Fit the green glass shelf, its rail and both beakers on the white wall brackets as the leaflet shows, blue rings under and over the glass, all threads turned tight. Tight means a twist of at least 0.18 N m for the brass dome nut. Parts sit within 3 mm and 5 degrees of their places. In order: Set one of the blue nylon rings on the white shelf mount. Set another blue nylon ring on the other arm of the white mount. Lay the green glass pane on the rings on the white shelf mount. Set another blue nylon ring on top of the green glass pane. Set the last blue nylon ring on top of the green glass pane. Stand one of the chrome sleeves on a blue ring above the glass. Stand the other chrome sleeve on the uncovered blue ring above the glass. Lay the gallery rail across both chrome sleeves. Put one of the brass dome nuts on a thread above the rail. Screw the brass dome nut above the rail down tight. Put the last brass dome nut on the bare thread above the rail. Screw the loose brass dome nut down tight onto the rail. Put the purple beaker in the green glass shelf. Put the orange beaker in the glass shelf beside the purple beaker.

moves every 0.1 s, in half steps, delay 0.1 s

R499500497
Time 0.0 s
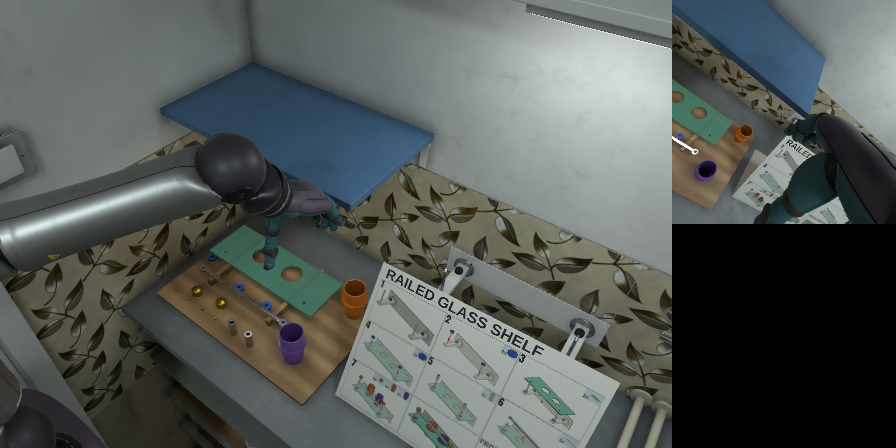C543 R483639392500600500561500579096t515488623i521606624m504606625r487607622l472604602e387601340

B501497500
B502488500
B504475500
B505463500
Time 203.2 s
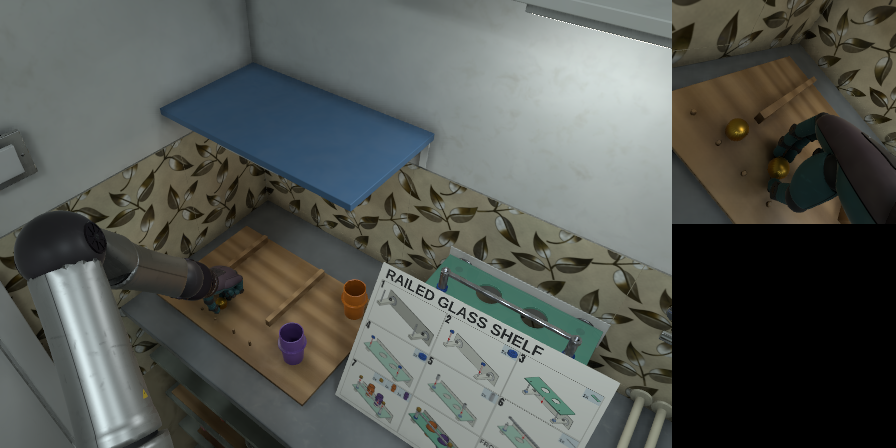C543 R434738443500600500535500594025t515526624i524566625m506567625r490540566l479539560e414616364

Rt500504500i500494500m500496500
Rt500499500i499500500m500496500
Rm500495500
Rt501504499i499496499m500499500
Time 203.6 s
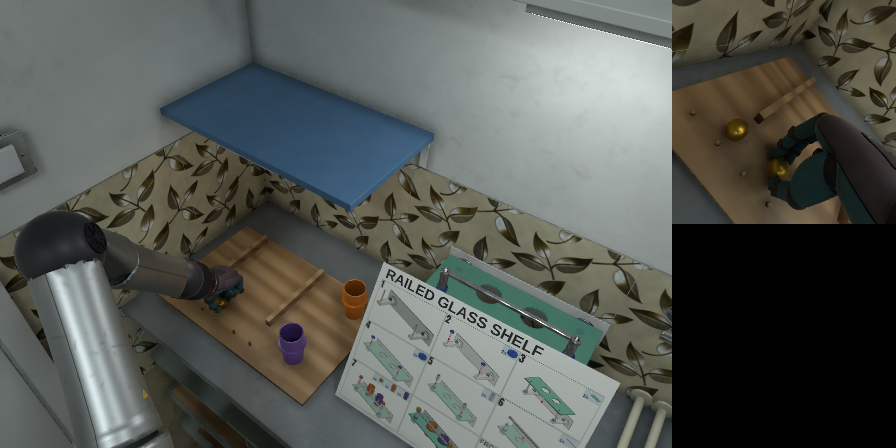C543 R434738443500600500535500594020t515528625i524563626m506563625r490540566l479539560e414616364

Rt501511498i499493499m500499499r500500498l500500498
Ri500494499r500500497
Rm500498499l501500497
R501496498t501510498i499494498m500497499r500500497
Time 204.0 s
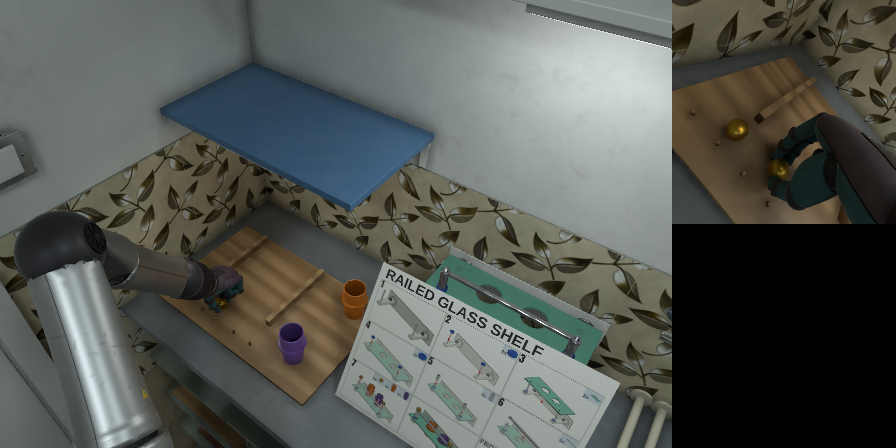C543 R434738443500600500535500594019t515529624i524562626m506563625r490540565l479540558e414616364

R501492498i499493498m500496498r500500497l501500498
R501484498t502510497r500500497l500500498
R501472496t502511497r500500497l500500498
R499466496r500500497l500500498e546470490
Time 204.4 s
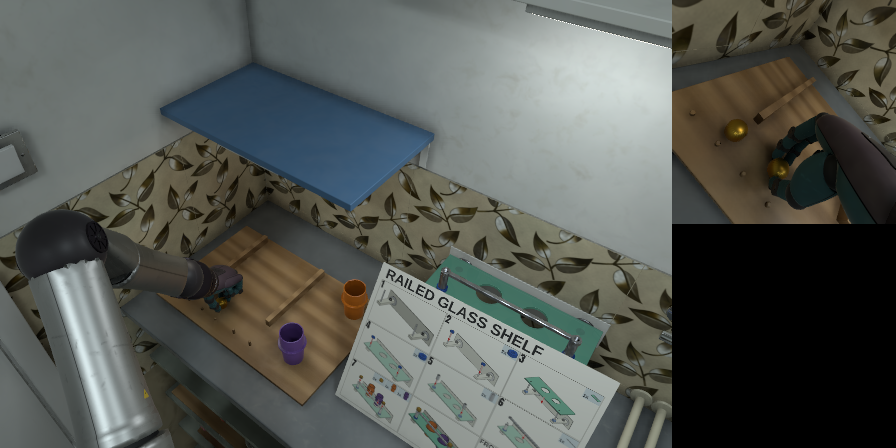C543 R434737443500600500535500594018t514529625i524562626m506563625r490540561l479540555e415615363

R501464496l500501498e547470491
R501470498r500501498l500501498
Rt502512497i498492498l500501498
Rr499501498
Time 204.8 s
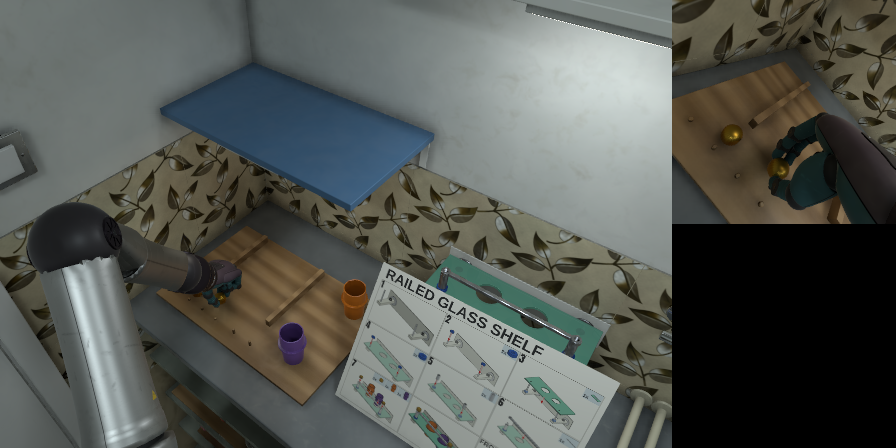C543 R434733443500600500535500594018t515529624i525562626m506563625r491540558l479540553e421611362

Rt502513496i498491497m500495498l500501499
Rr499501499
Rr500502499
hold
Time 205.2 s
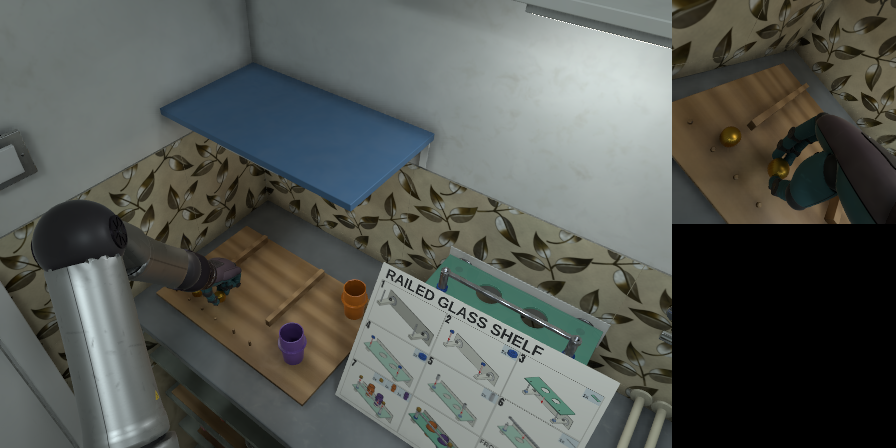C543 R434732443500600500535500594018t515529624i524562626m507562625r490541557l478541551e423610361

R506494500
R516488503500498500500
R533480513500496500500
R554472527500490500500
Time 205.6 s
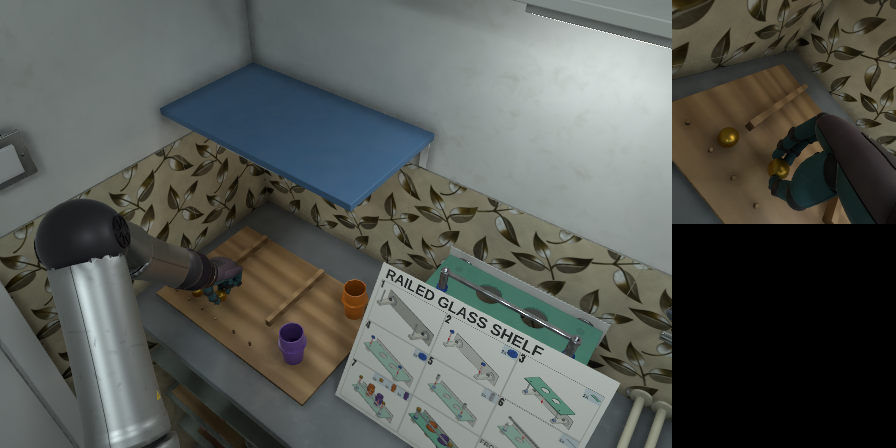C543 R435731443501600500534500594018t515529624i524562626m507562625r490543556l478542551e424610362

R574474544500482500500
R594484559499472502500
R612496569499462502500
R626508570501456503500
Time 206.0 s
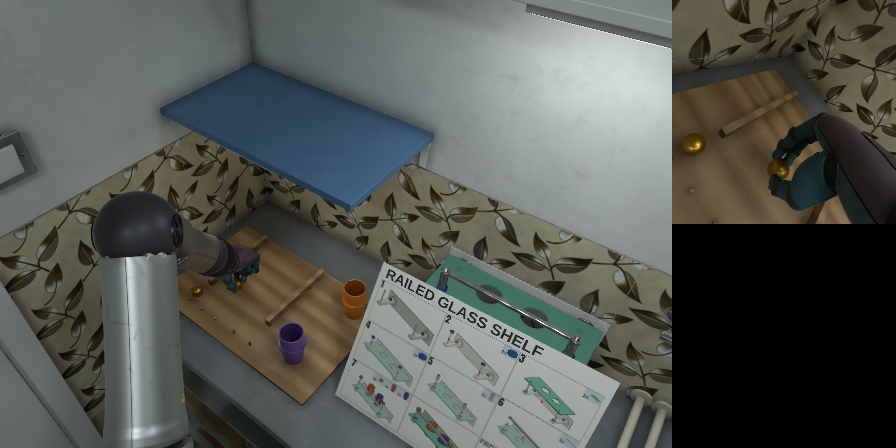C543 R446728450501600499525501597018t515529624i524562626m507562625r490543556l478542551e439609364

R639508564502456501500
R649500548504458501500
R654488531504464501500
R657474515504468501500
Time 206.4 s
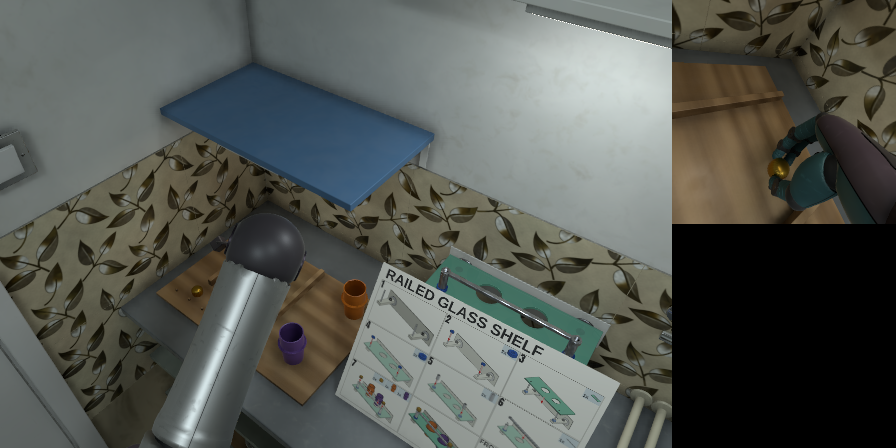C543 R466730460501600498502502600018t515529624i524562626m507562625r490543556l478542551e476620366

R656460500504474501500
R654452488502476501500t503514497m499496499
R649444476502480501500
R644438468502484501500
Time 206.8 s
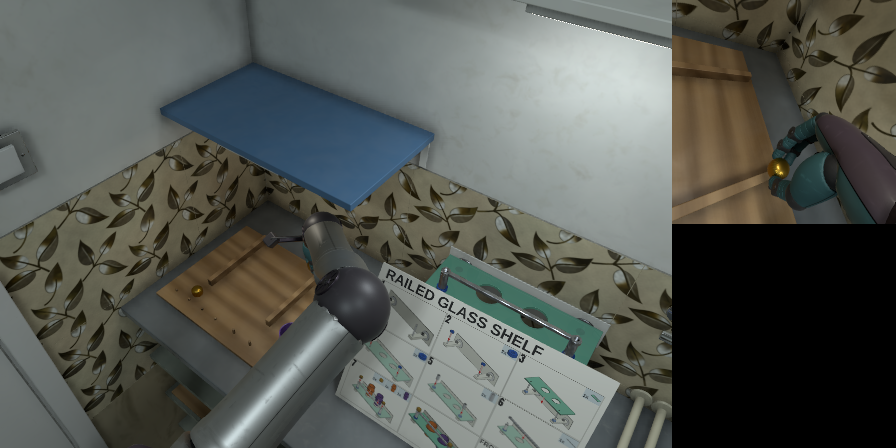C543 R490725460501600499488501599018t515529624i524562626m506562625r490543556l478542551e503633355

R639432462501486503500
R633428456501488503500
R629424450500490500500e546524439
R624420445500492500500
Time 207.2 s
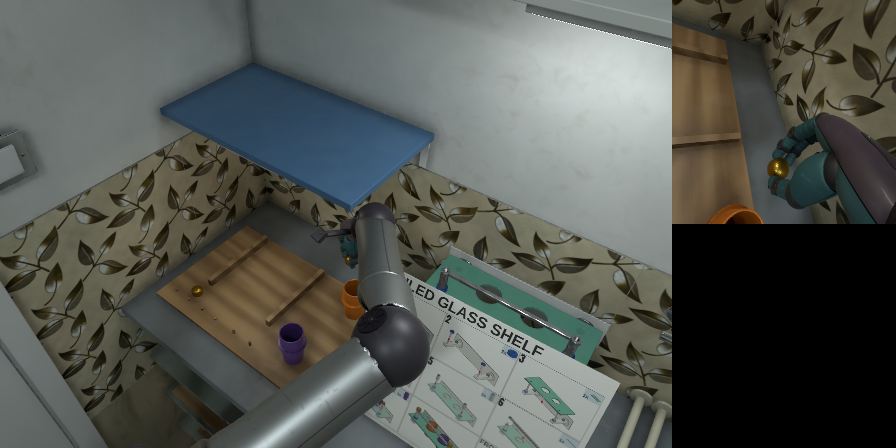C543 R511715455500600500481500598018t515529625i524562626m506562625r490543556l478542551e514640344

R620416439500494500500
R617412436500494500500
R611410432
R607410426500496500500
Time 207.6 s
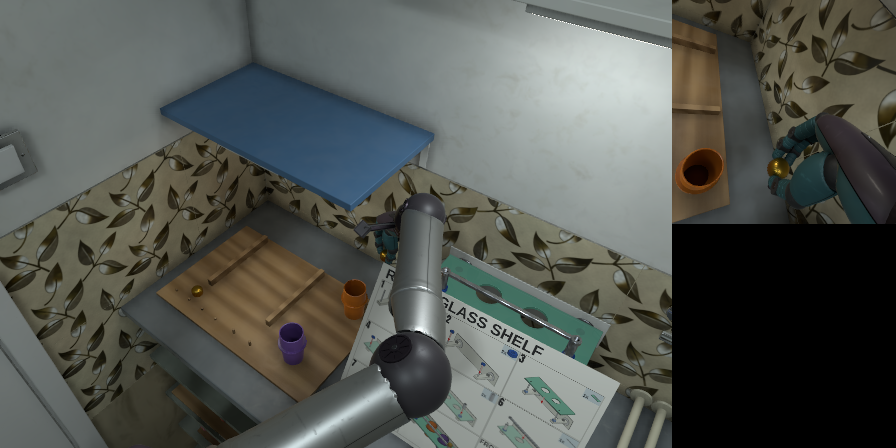C543 R530702446500600500477500597018t515529625i524562626m506562625r490543556l478542551e520641335

R600410422
R596408416e511486455
R587418415
R574436419
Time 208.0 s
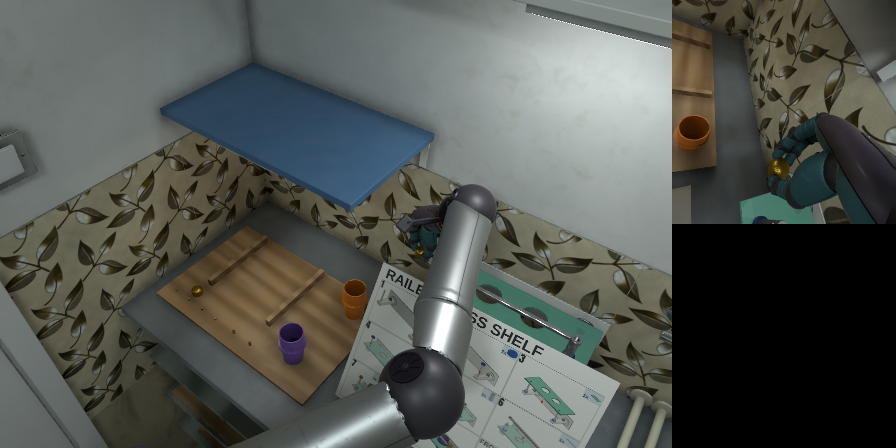C543 R545689435500600500476500597018t515529625i524562626m506562625r490543556l478542551e521638327

R554464434
R532492456
R514508477
hold
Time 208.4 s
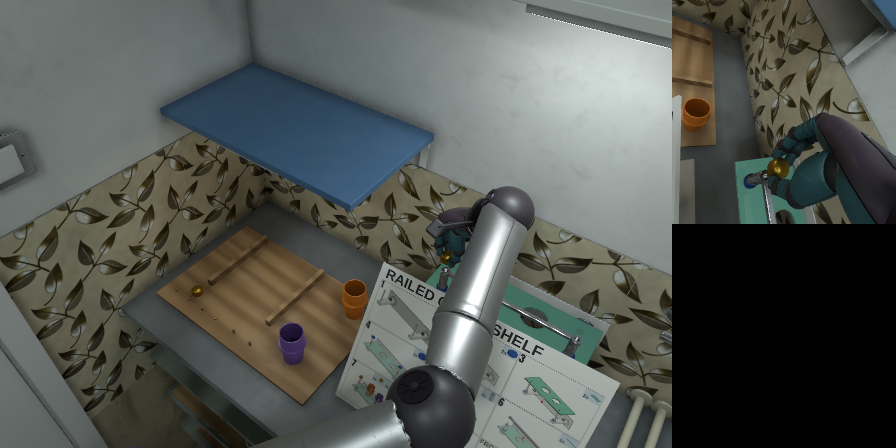C543 R554683425500600500476500597018t515529625i524562626m506562625r490543556l478542551e523636321

Rt501513496i498490496
R499502497
hold
hold
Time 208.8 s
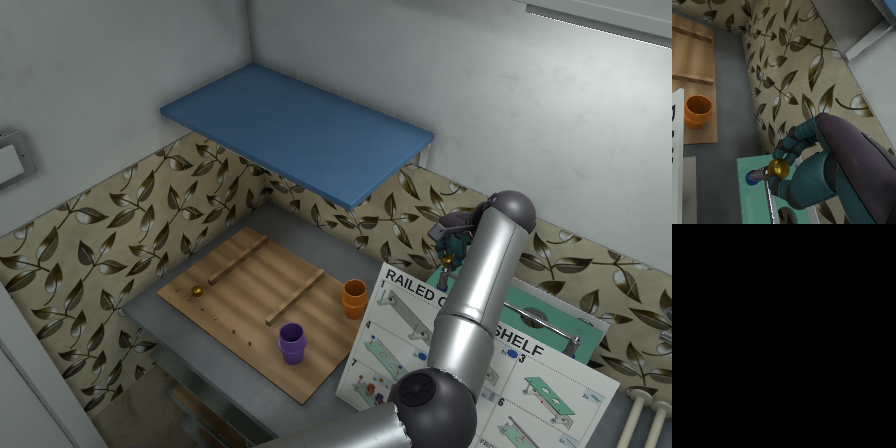C543 R554684425500600500476500597018t514529624i524562625m506562625r490543556l478542551e523637320

hold
hold
hold
R496498501
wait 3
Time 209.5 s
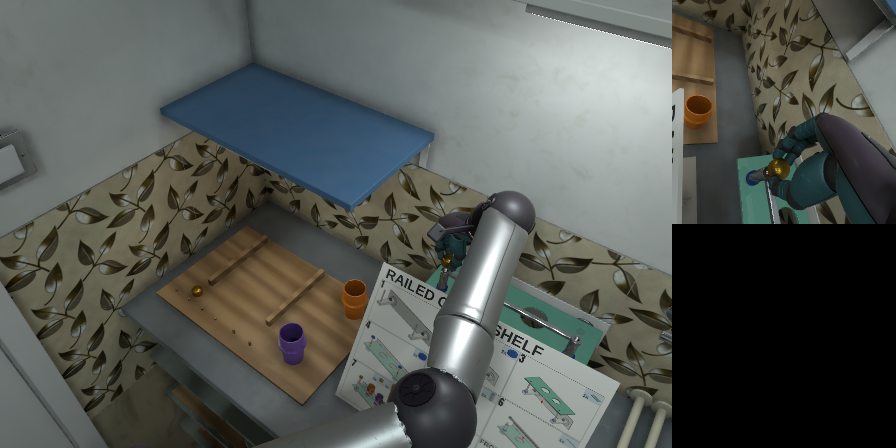C543 R554685425500600500476500597018t514529624i524562625m506562625r490543556l478542551e523637320

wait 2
R499502497
R499506497
R499510497
R499512497
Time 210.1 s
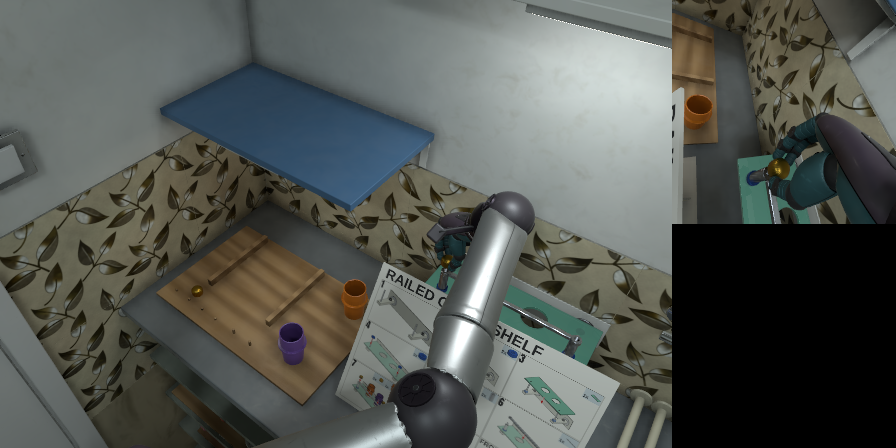C543 R554685425500600500476500597018t514529624i524562625m506562625r490543556l478542551e523637320

R497512497
R497512497
R496512499
R498510499
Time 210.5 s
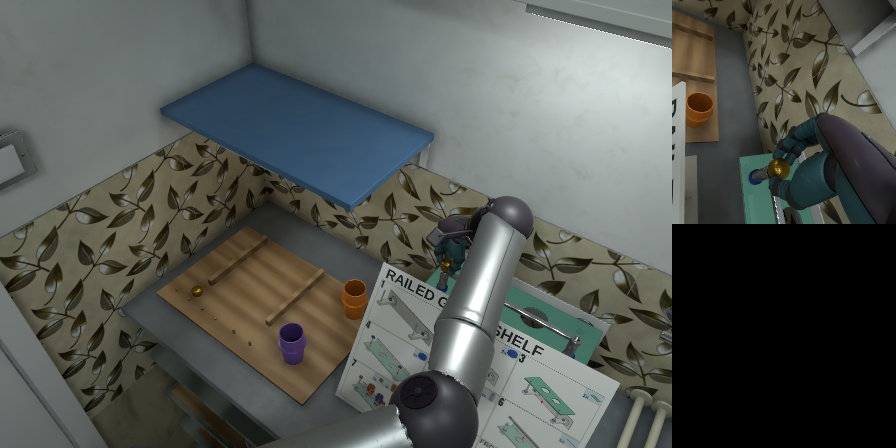C543 R554687424500600500476500597018t514529624i524562625m506562625r490543556l478542551e524638320

hold
hold
R498502499500532500500
R498502499500566500500e479440470
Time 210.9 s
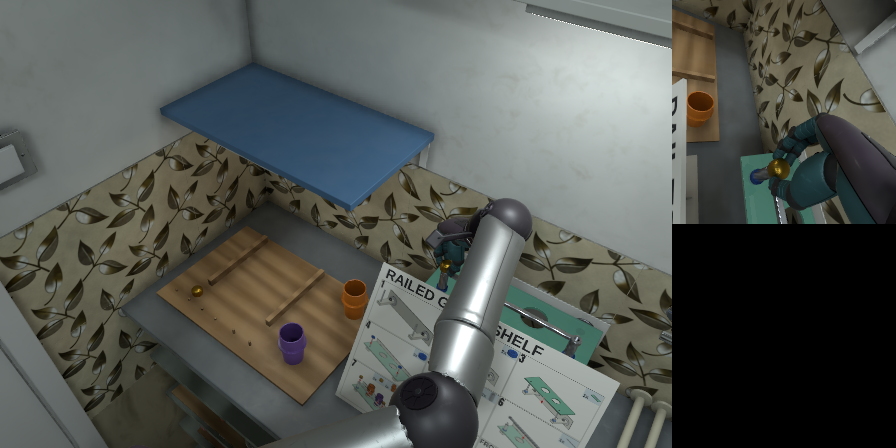C543 R554688425500600500476500597018t514529624i524561625m506562625r490543556l478542551e524638320

R498502499500596500500
R499502497500602500500
R499500497503578499500
R499500497503546499500
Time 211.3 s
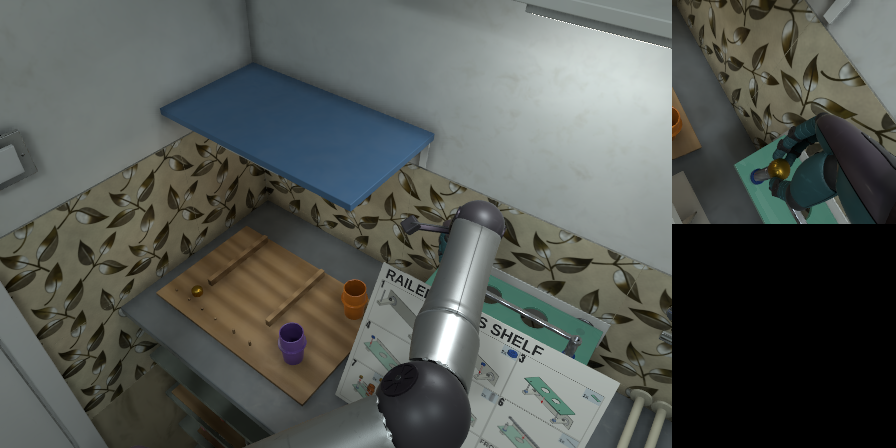C543 R554688425500600499521501598018t513528624i524561625m506562625r490543556l478542551e519627316

Rt504514497i499492498m501497499
hold
hold
hold
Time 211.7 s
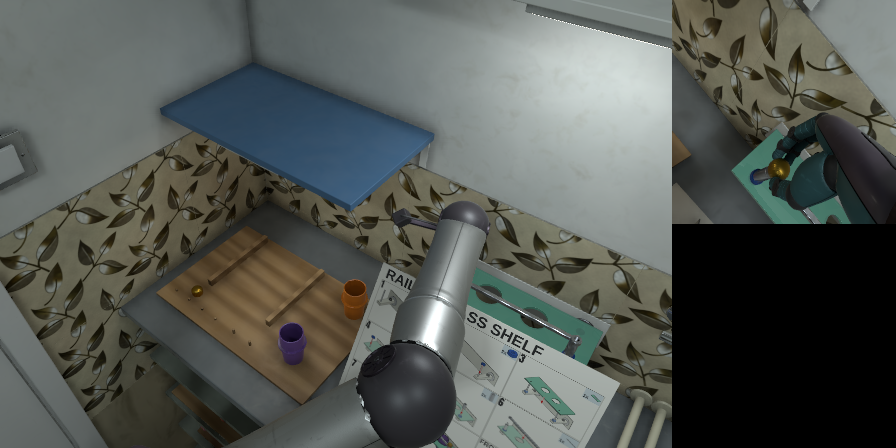C543 R554688425500600500535500594018t514529624i524561625m507562625r490543556l478542551e514620317

R498502499t503511497i498494498m500497499
R498502499500500500500t501504499i499498499m500499499
Rt500499500i500501500m500501500
Rt500497500i500503500m500503500
Rt500496500i500504500m500505500
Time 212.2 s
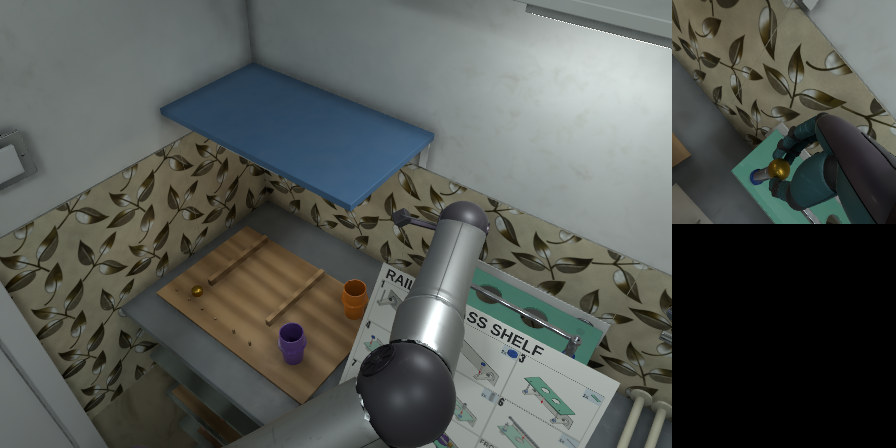C543 R554688425500600500535500594020t513527624i524562625m507563625r490543556l478542551e514620317

hold
Rt501499500i500504500m500502500r500499501l500499501
Rt501501500r500497503l500498504
R499498497500494500500r500498506l500499503
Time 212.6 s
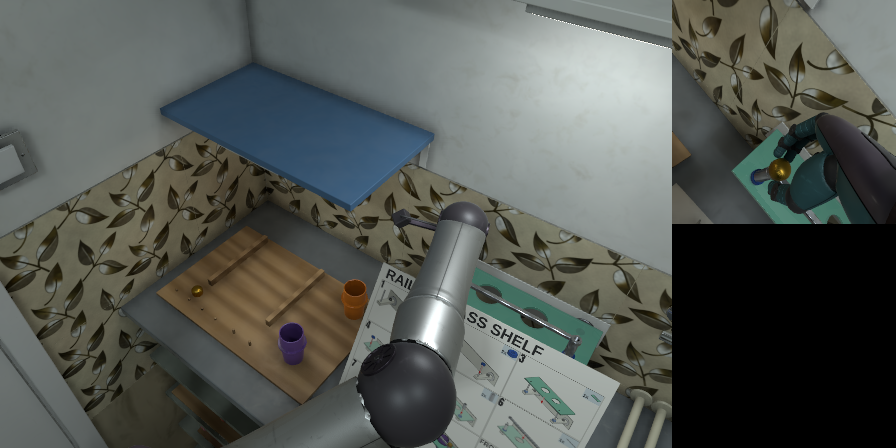C543 R554689425500600500535500594028t513524624i524566625m507567625r490542556l478541551e514620317

R498498499500466500500t501501500r500499504l501499505
R498498499500434500500t501501500r500500503l501499504e553582493
R499498497500408500500m500501500r500500502l501499504
R501500496500400500500r500500502l500500502
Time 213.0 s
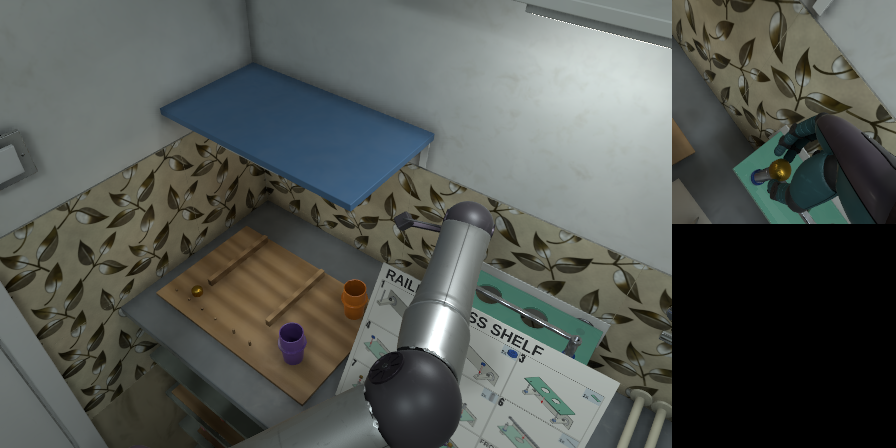C543 R553689425500600500522500597027t515525624i524568625m507567625r490540562l479539557e517624316

R501502496502422501500r500500502l500500502
R498506499r500500502l500500501
Rr500500502
hold
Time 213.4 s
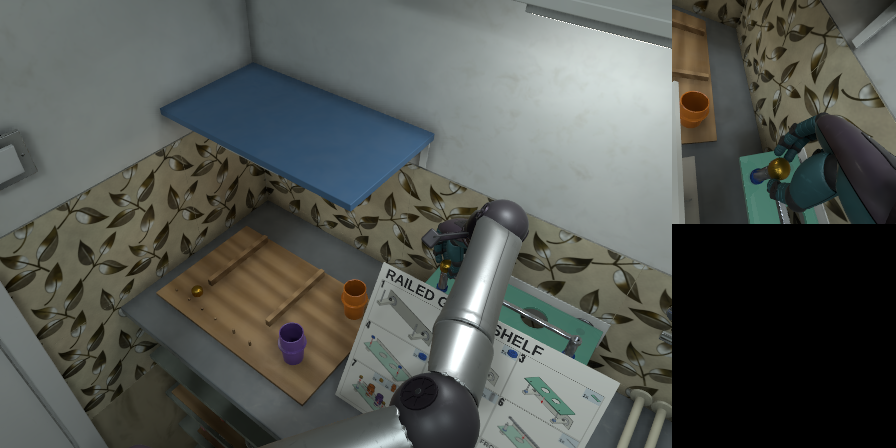C543 R554689425500600500479500598028t515525625i524568625m507568625r490540564l479539559e524638319

hold
hold
hold
R517496512
R528496522
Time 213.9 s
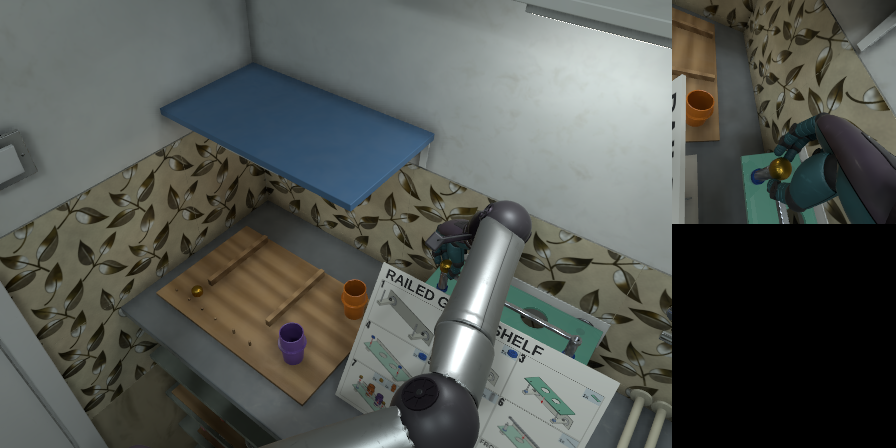C543 R554690425500600500476500597028t515526625i524568625m507568625r490540566l479539559e524639320

R517496525
R492498516
R473498506t493506499
R461500497t492509498e501488477
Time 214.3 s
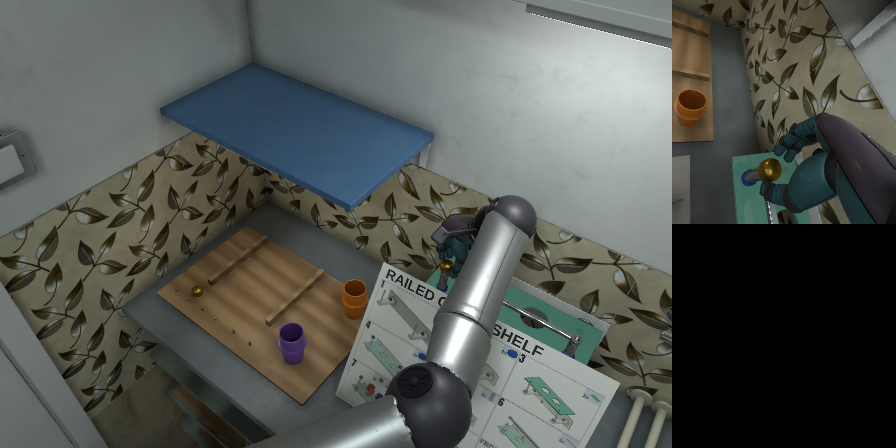C543 R556689427500600500476500597034t521519625i524568625m507568625r490540566l479539559e523640324

R455498489t494511498e503486467
R454498480t497513498
R467498468t502514498
R485498457t504514498
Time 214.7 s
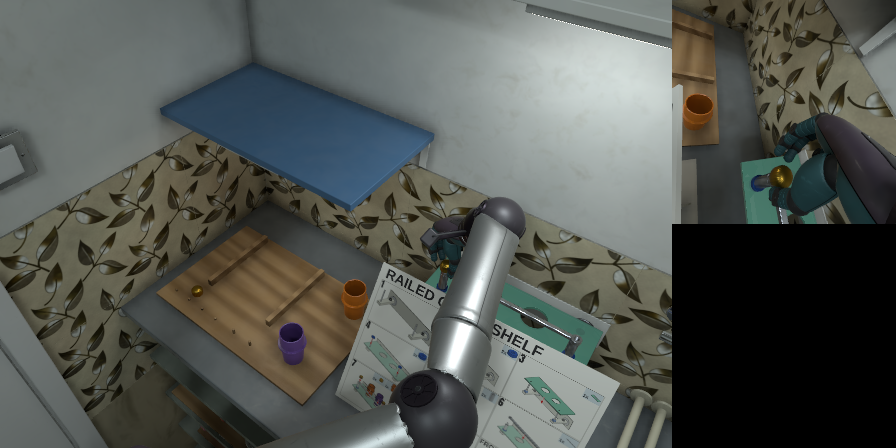C543 R551689426500600500476500597033t509520625i524568625m507568625r490540566l479539559e524638320

R510498463t504511498
R529498476t503500500
R540498493t502494501
R547500503t501493502m499496500
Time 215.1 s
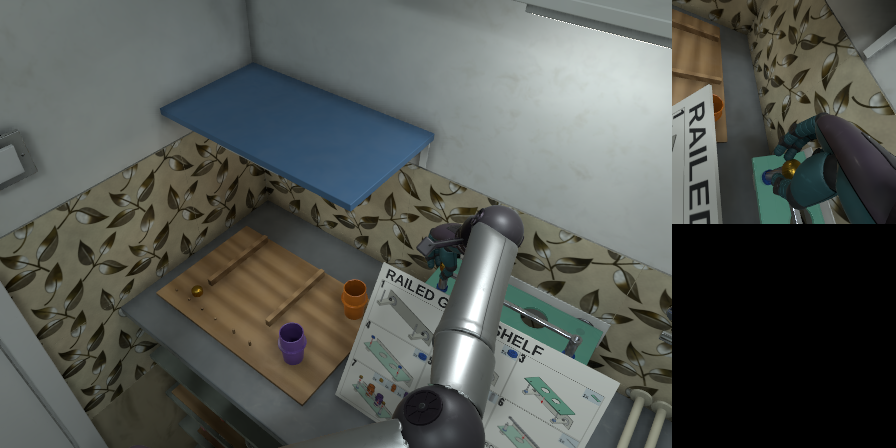C543 R550689421500600500476500597021t514533623i524568625m507571626r490540566l479539559e524637315

R550500508
R546500513m499492499
R530500525i499495499
R507500536i498493499m500500499
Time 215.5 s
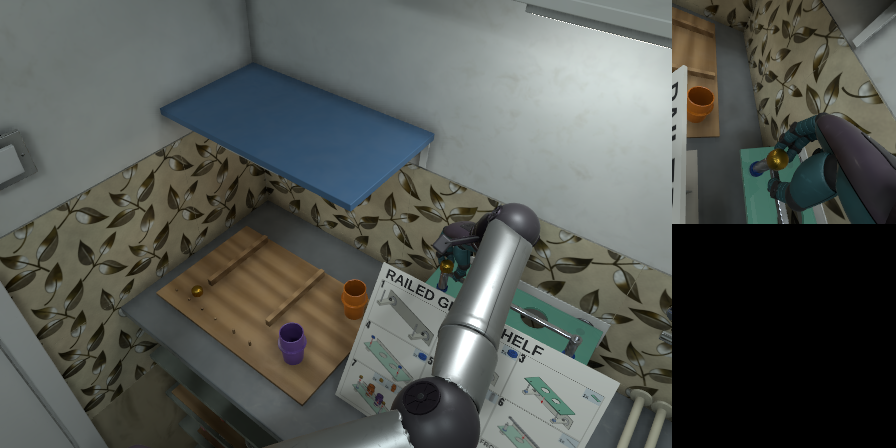C543 R557689423500600500476499597029t515526625i525573626m506567626r490540566l479539559e524640320

R480500533t500499500i499495499m500502500
R463500523i500499500
R455500508i500501500
R453500495
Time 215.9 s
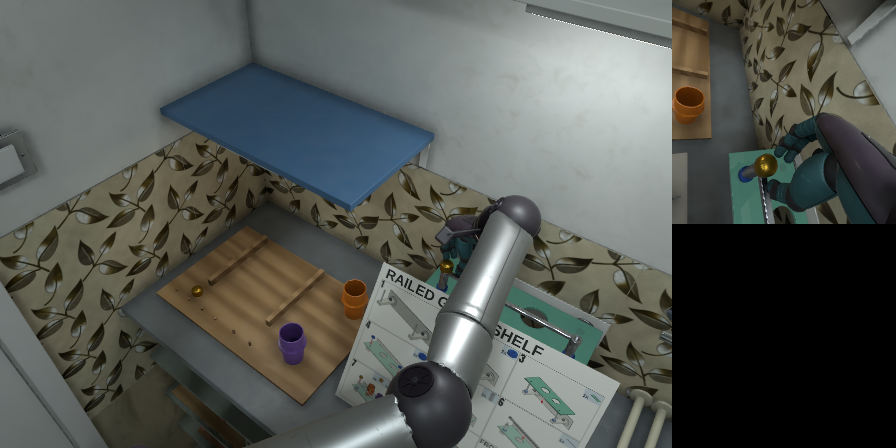C543 R557689428500600500476500597027t515525625i523566625m506568625r490540566l479539559e523641325

R452500486t503502499e503486465
R450500479t507504499
R465498467t509507499
R485498457t507509499
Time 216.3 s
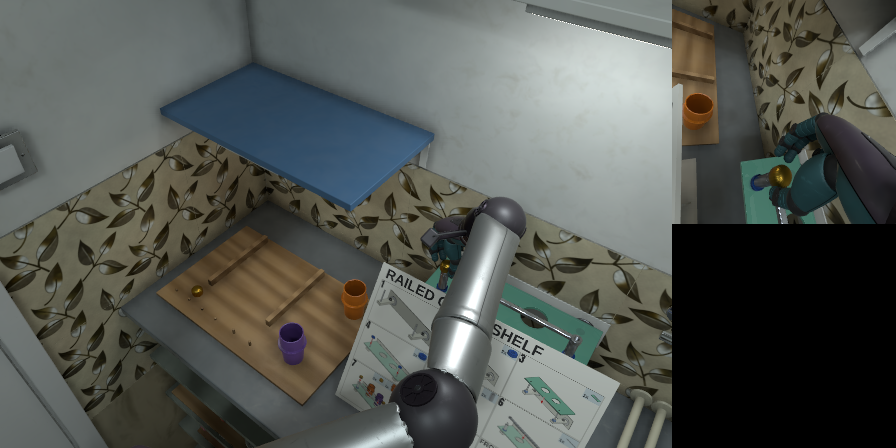C543 R551689426500600500476500597033t511520624i523567625m506568625r490540566l479539559e524638320

R513498462500500500500t502503500
R529500476t499500501
R540500494t498498501
R547500505
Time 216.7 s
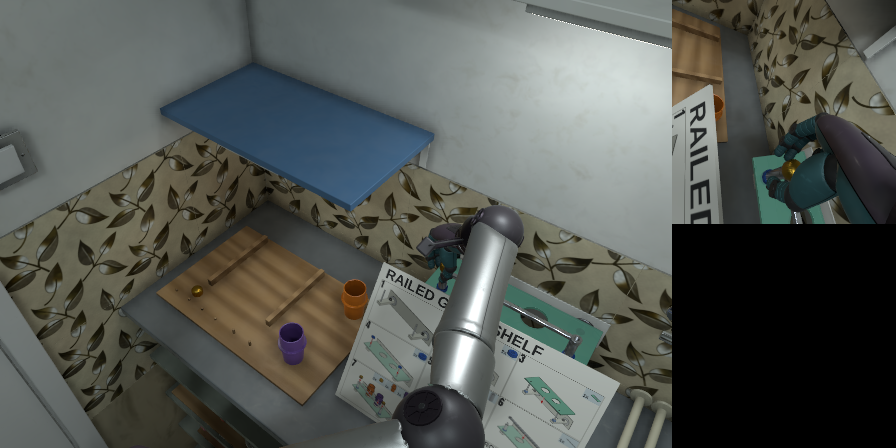C543 R550689421500600500476500597027t517527624i523567625m507571626r490540566l479539559e524637315

R552500509m499494498
R549498512m499492498
R530500525
R507500536i499494499m501500500
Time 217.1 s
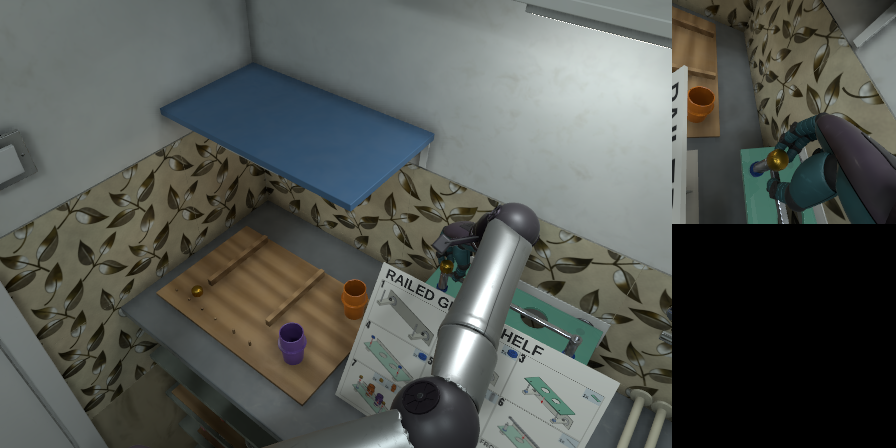C543 R557689423500600500476500597029t516526625i524573626m506567625r490540566l479539559e524640320

R480498533i500496500m500502501
R463498523i500499500
R456500506
R453500495t500501500i500501500
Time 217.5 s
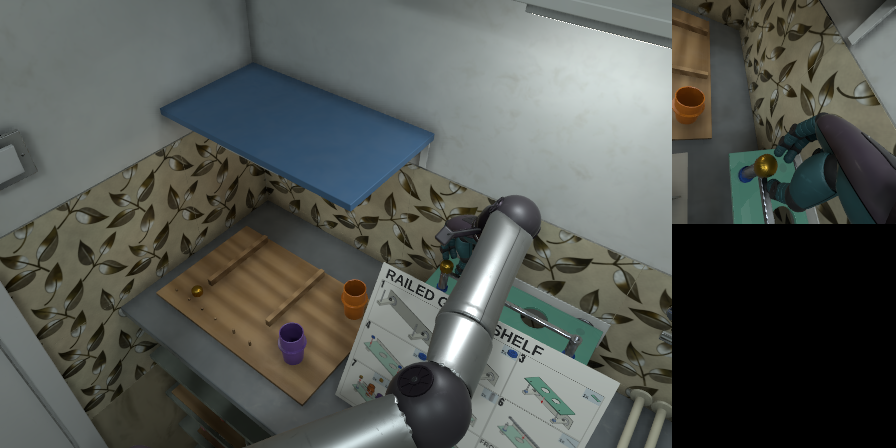C543 R557689428500600500476500597027t515525625i524567625m506568625r490540566l479539559e523641325

R452500486e504486463
R450500479t507504500
R465500467t509507499
R487498458t507509499
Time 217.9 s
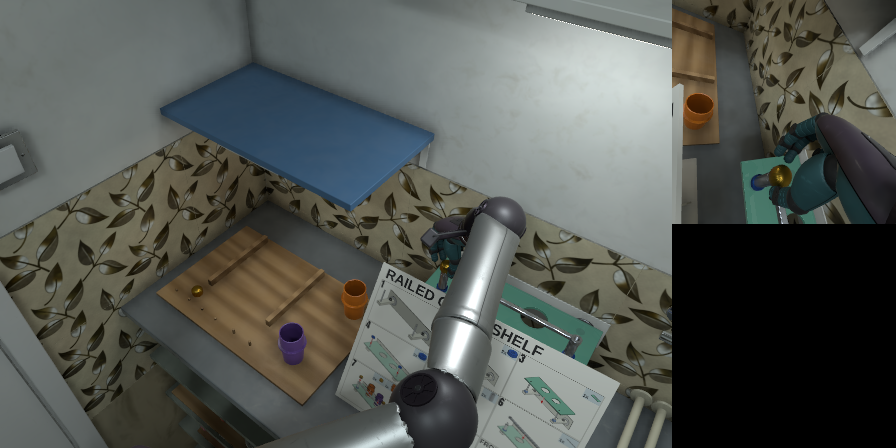C543 R551689426500600500476500597033t511520625i524568625m506568626r490540566l479539559e524638320

R513498462t501503499
R529498476t499499500
R540498494t498498500
R549500506
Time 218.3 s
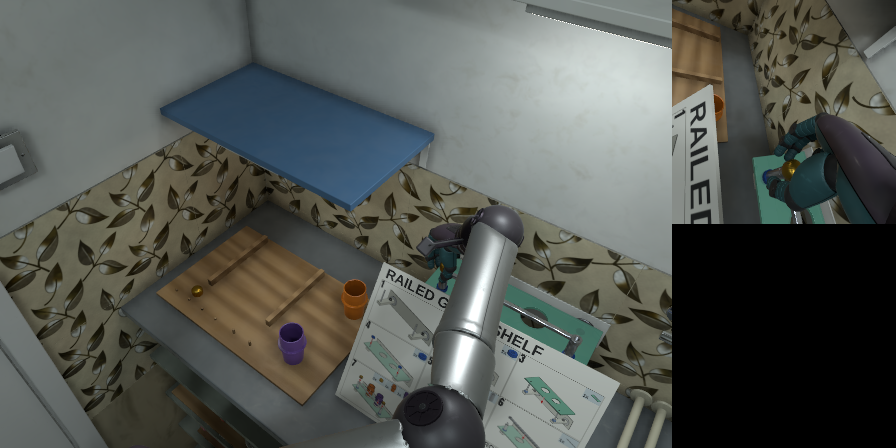C543 R550689421500600500476500597027t517528624i524568625m506571626r490540566l479539559e524637315

R552500509m500494498
R549500510m500492497
R538500506i499496499
Ri499493499m499500500
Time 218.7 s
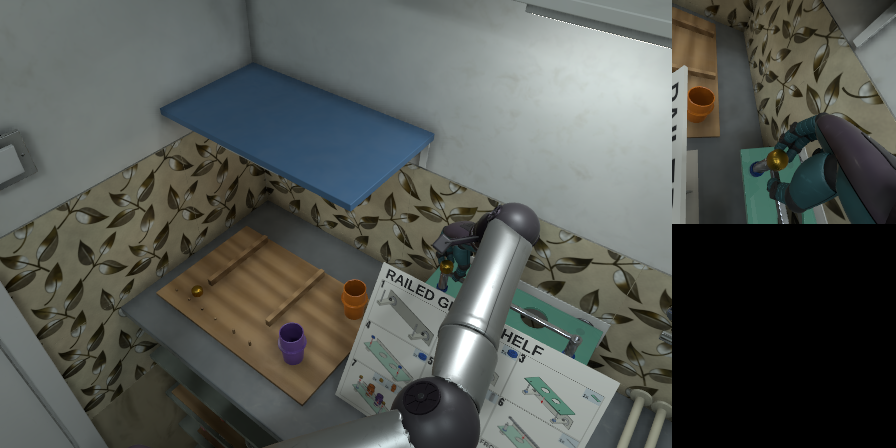C543 R557689423500600500476500597029t516526624i525573626m506567625r490540566l479539559e524640320

Ri499494499m500502501
hold
Ri499497500
Rt499499501i500498500
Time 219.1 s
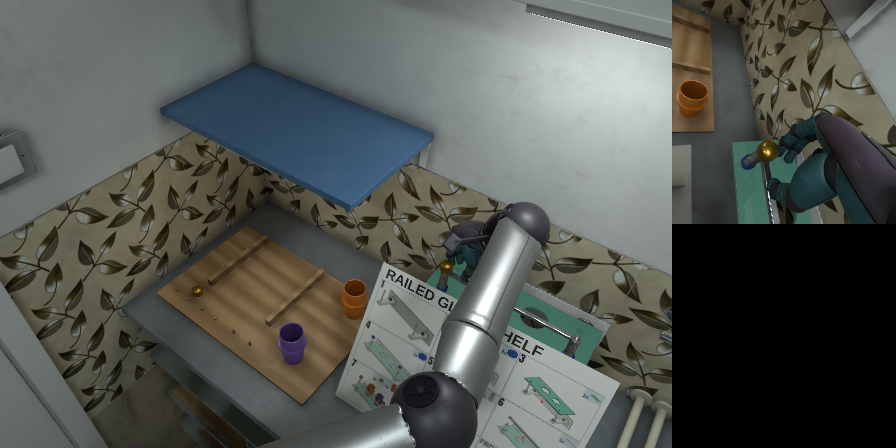C543 R560689423500600500476500597026t516526624i523567625m506568625r490540566l479539559e524641322

R497500501
R490500516
R481500532i500500499
R470500534i500501500
R460502525t500501499i500502500
